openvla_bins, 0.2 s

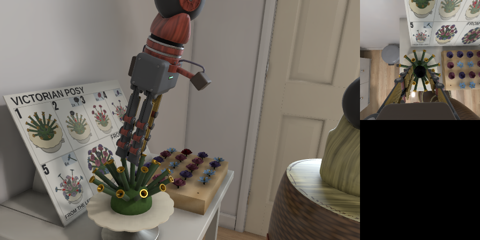R -84 49 553, -30 88 36, 35 -24 90, 40. Base. Camera 390, 7 -97 -25

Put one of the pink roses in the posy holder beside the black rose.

134 108 128 126 135 130 78 128 128 128
